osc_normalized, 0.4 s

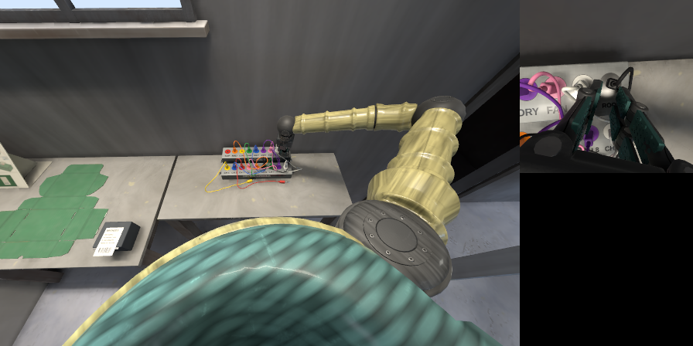R 626 -498 111, 18 -20 -96, -76 -66 -1, 23. Base. Head -30 54. Camera 113 -38 835, 50 -29 -81, -51 -86 0

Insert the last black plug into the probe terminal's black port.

[-0.147, 0.166, 0.120, 0.000, 0.000, 0.000, 0.59, 0.000, 0.000, 0.000, 0.000, 0.000]
